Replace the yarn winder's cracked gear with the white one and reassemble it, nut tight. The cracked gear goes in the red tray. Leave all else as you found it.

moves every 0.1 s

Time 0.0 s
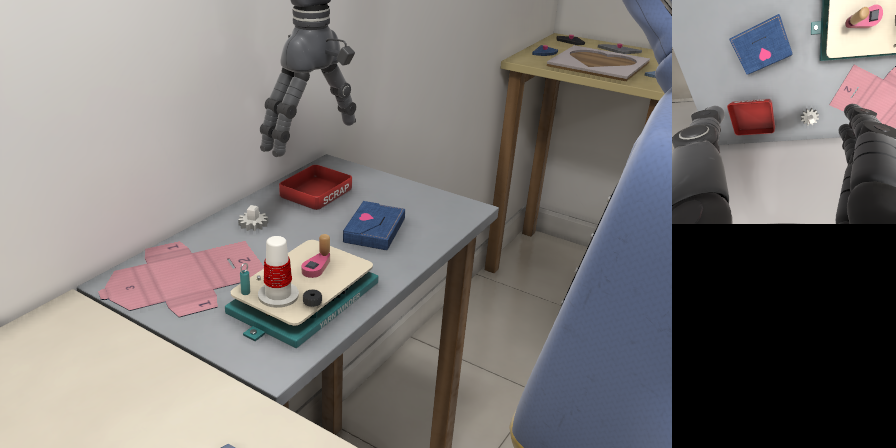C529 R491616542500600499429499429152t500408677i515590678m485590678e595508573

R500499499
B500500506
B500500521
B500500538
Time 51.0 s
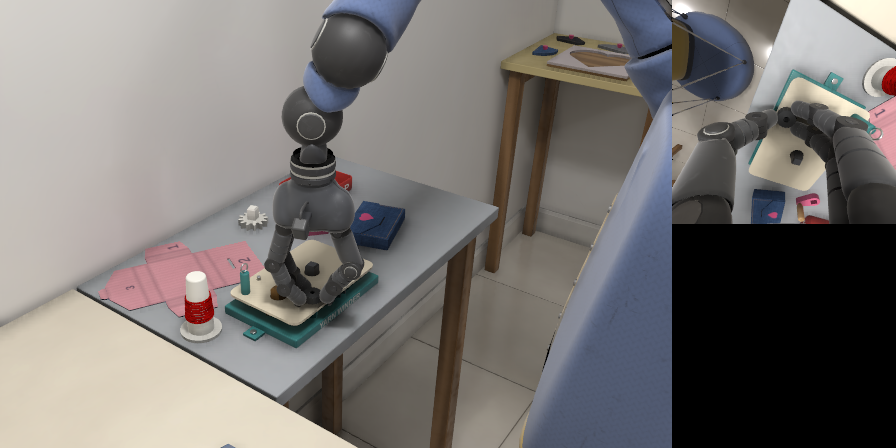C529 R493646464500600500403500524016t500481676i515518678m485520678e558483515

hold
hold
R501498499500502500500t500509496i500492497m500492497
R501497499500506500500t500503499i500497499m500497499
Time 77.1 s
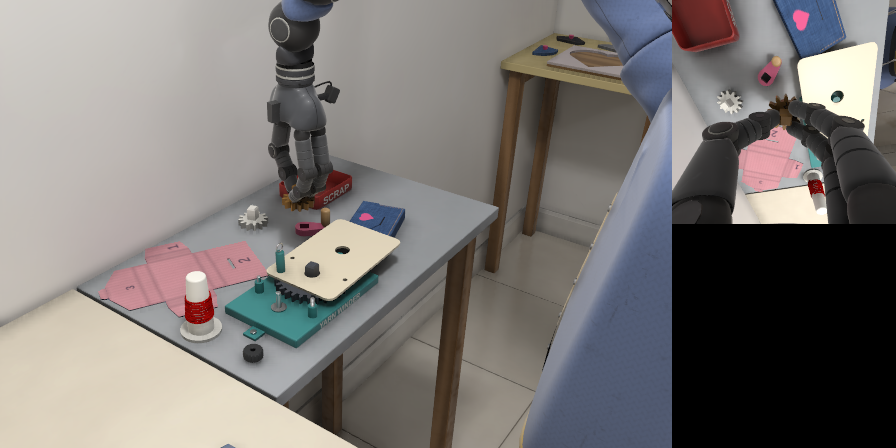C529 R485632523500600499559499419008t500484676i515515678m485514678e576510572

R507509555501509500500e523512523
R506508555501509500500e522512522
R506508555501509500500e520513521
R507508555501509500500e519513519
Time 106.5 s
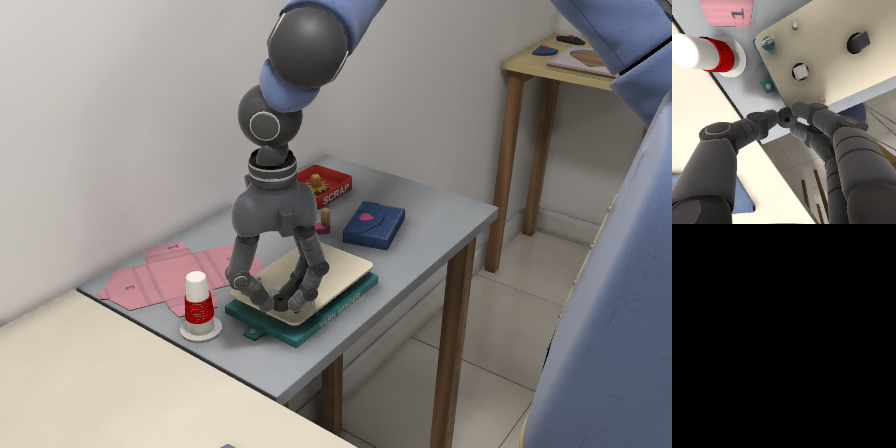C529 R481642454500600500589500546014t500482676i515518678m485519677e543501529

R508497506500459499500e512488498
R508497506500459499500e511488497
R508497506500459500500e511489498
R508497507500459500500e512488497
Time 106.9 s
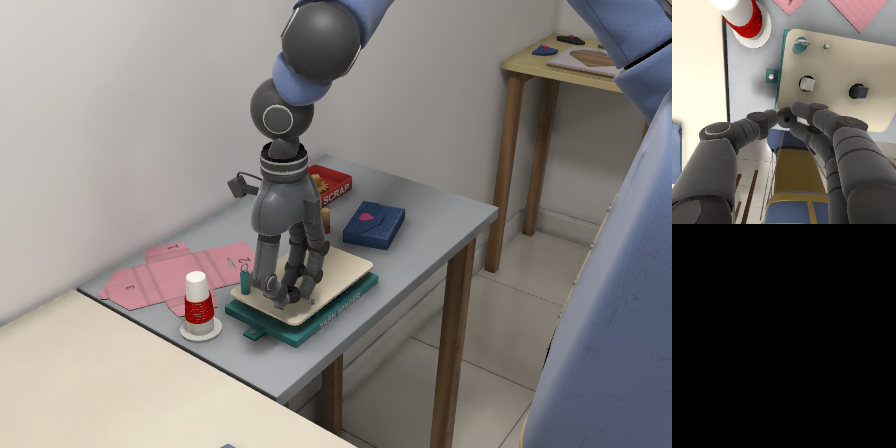C529 R484641457500600500547500588014t500482676i515518678m485519677e548495527

R509498506500459499500
R508498506500459499500
R508499506500459499500
R509499506500458500500e511489495
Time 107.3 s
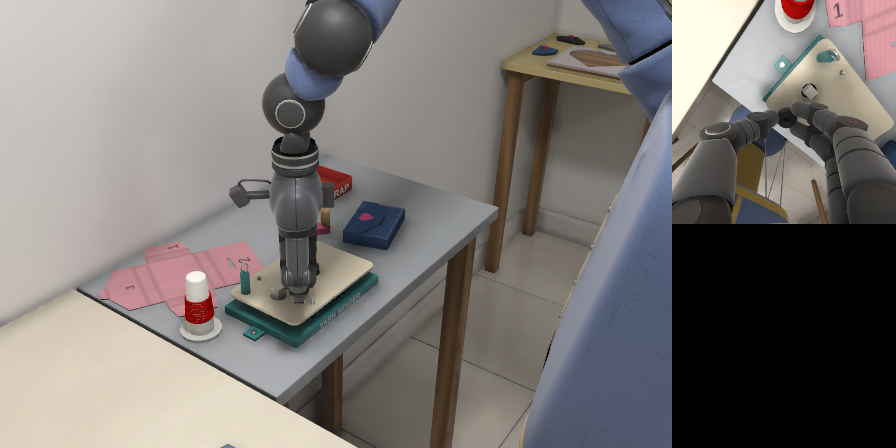C529 R488641460500600500489500599014t500482676i515518678m485519677e553491526

R509499506500459500500e512488493
R508499505500459500500e510491494
R508501506500460499500e507493496
R507504505500467499500e504496497
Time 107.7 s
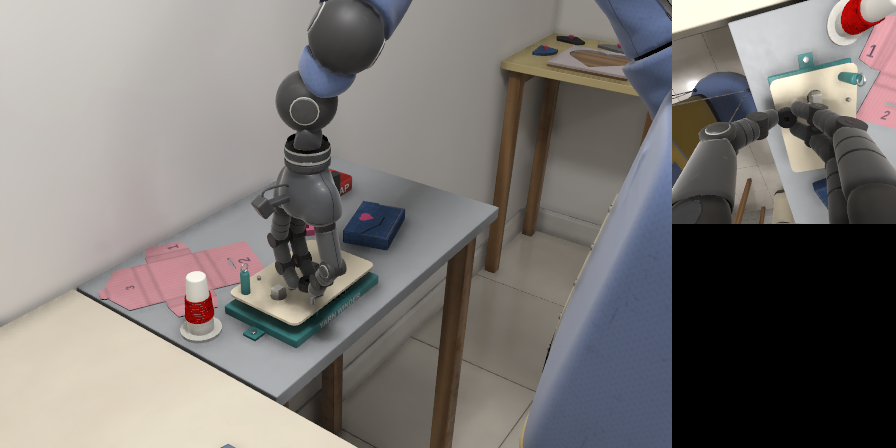C529 R491641463500600501434500576014t500482676i515518678m485519677e558486523

R504505503500476500500e501499498
R502504501500487500500e499501499
hold
hold
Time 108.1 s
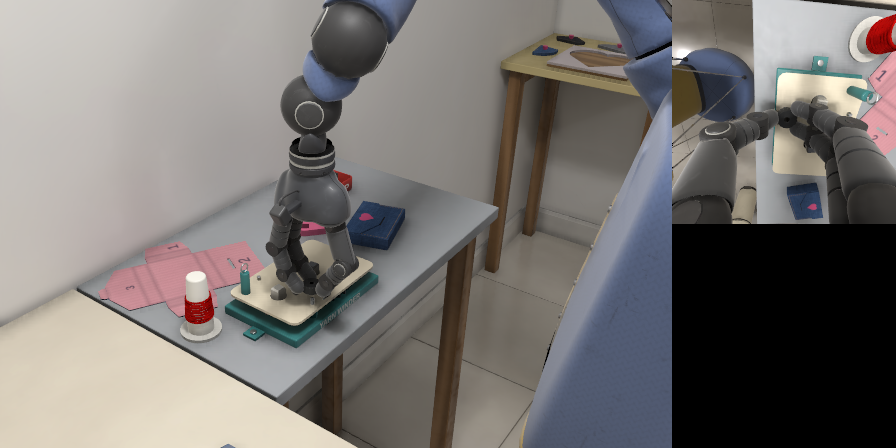C529 R492643464500600500419500559014t500482676i515518678m485519677e558486522

hold
hold
R501499498500491500500
R502500498500482500500
R502500498500479500500
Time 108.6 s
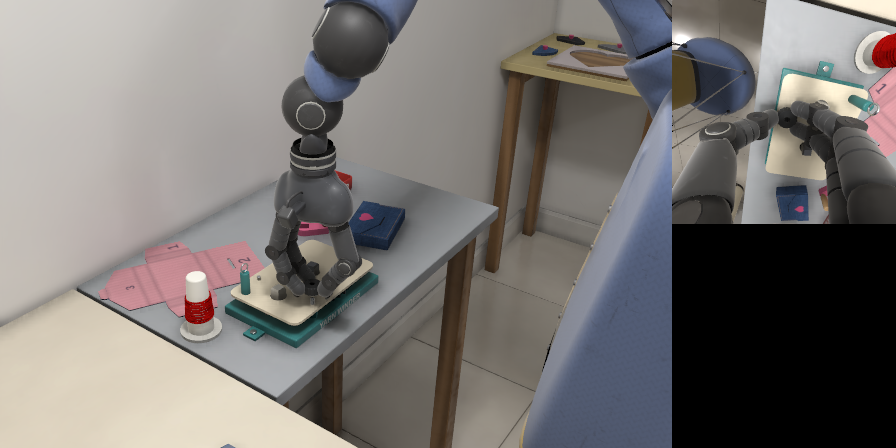C529 R493643464500600500411500545014t500482676i515518678m485519677e558485521

R502501498500481500500
R501503498500488500500
R501506499t500512495m500489496
R500508499
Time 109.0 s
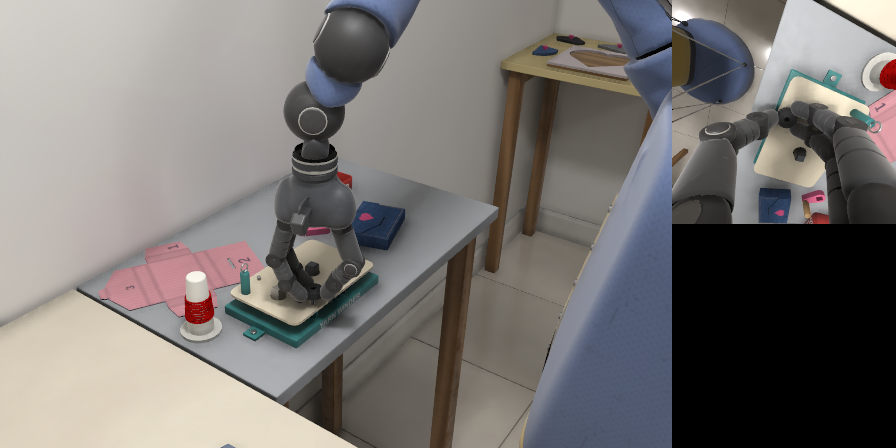C529 R493645464500600500405500531014t500482676i515518678m485519677e558485520

R500507499e494503497
R501504499500503500500e496502497
R501501498500508500500e497503501
R501500498500519500500
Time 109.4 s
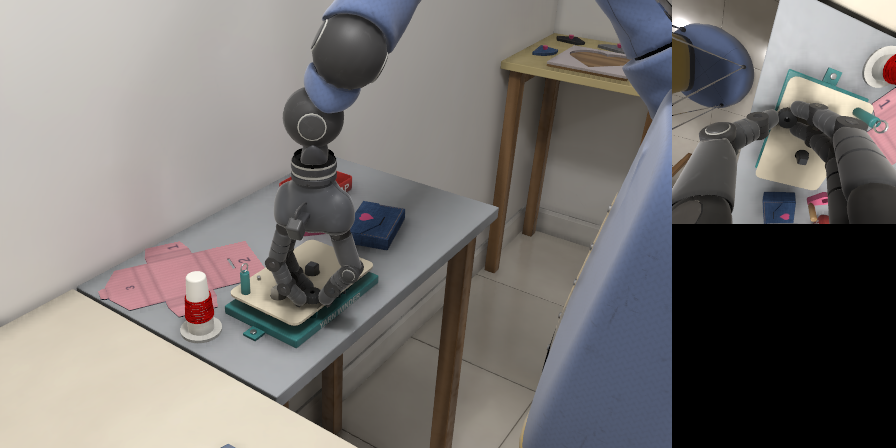C529 R493646464500600500408500539014t500482676i515518677m485519677e556486519

R501500498500530500500
R501500498500540500500
R501500498501547500500e493510512
R500500498501550500500
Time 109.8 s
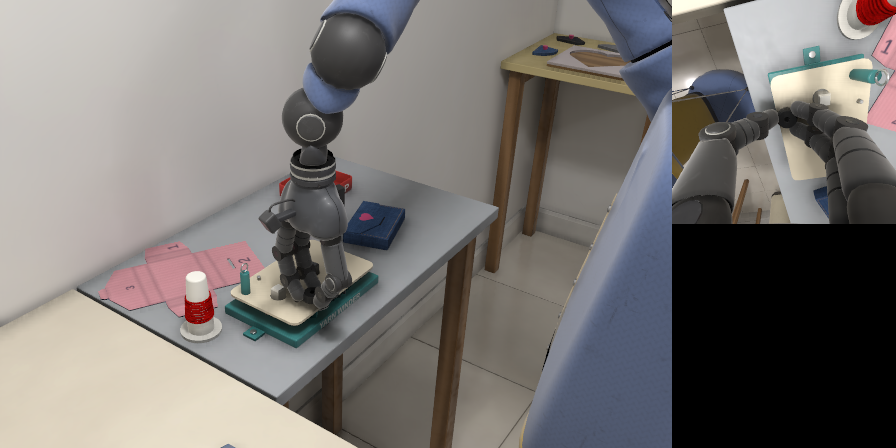C529 R492646464500600500445500584014t500482676i515518677m485519677e554489524

R500500498500551500500e493511513
R501500499500551500500
R501500499500551500500
R501500499500550500500e494512513
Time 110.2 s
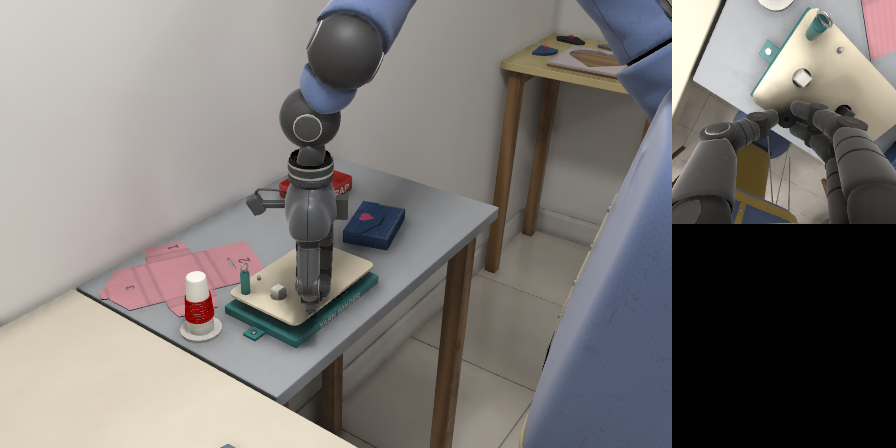C529 R492647464500600500515500599014t500482676i515518677m485519677e552494530

R501500499500550500500
R501500499501551500500
R501500500500551500500e494512512
R501500499500551500500
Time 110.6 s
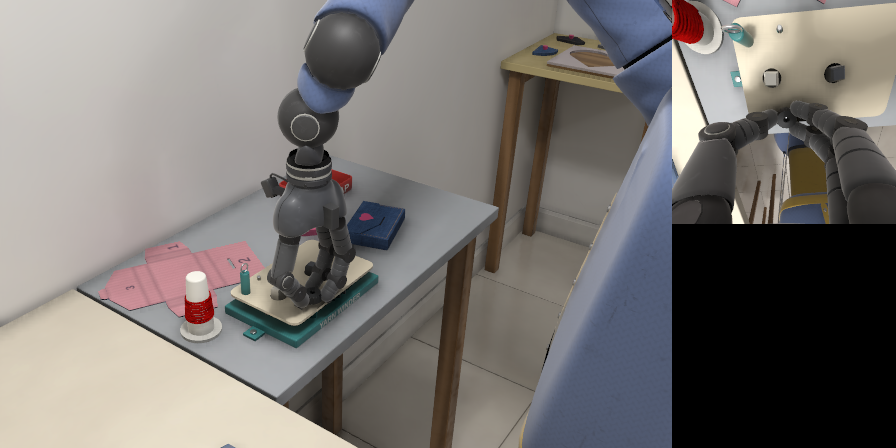C529 R491646464500600500577500564014t500481676i515517677m485518677e550498534

R502500499500550500500
R501500499500550500500e494513512
R501500499501551500500
R502500499501551500500
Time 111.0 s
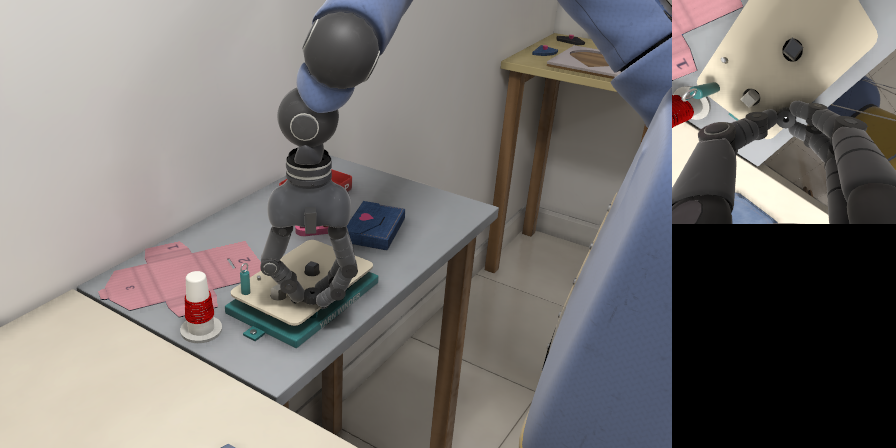C529 R491647465500600500600500496014t500481676i515516677m485517677e548502539

R502500499500550500500e496513512
R502500499500550500500
R502499499500551500500
R502499499500551500500e495512511
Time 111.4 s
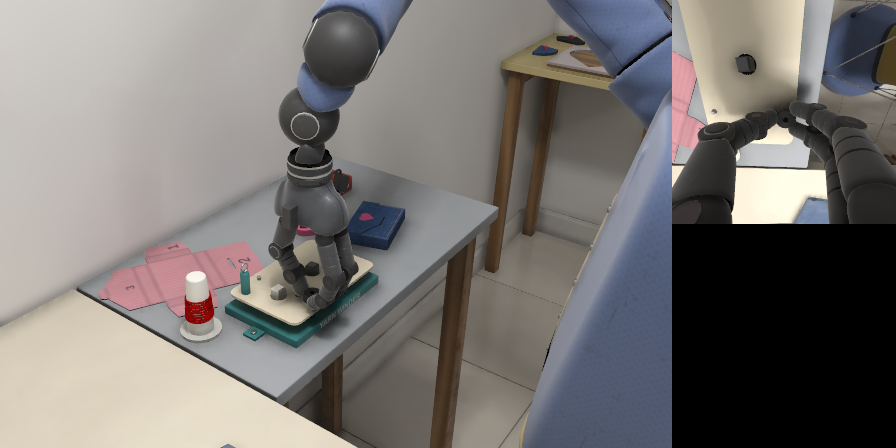C529 R492647465500600500572500431014t500481676i515516677m485517677e547508544

R502500499500551500500
R502500499501551500500e495511508
R502499499500550500500
R502499499500550500500e496512509
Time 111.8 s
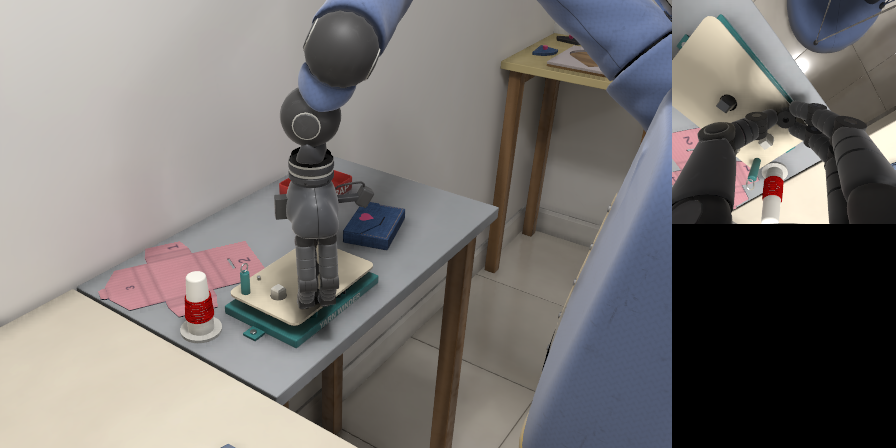C529 R492647465500600500508500400014t500481676i515516677m485517677e545512548

R502499499500550500500t500514495i500492497m500491497
R502499498501551500500e495511507
R502499498501551500500
R502499498500550501500e496512507
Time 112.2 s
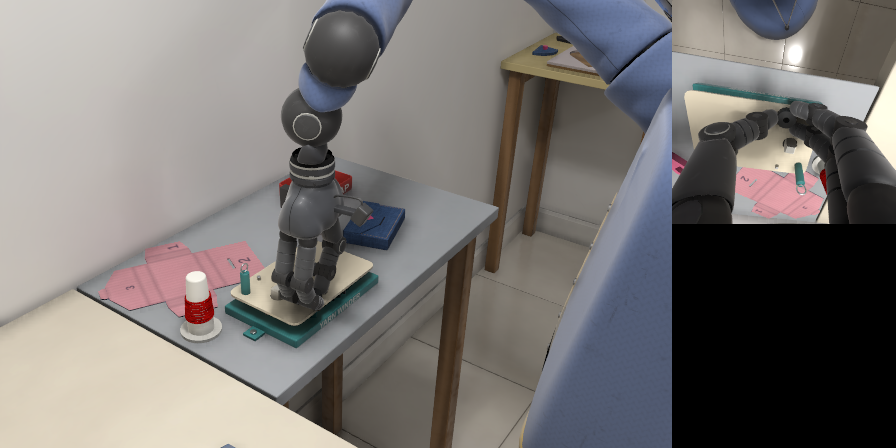C529 R493647465500600500440500420014t500481676i515517677m485518677e543516551

R501499498500551501500
R501499498500548500500e496511506
R501499497500542500500
R501499498500531500500
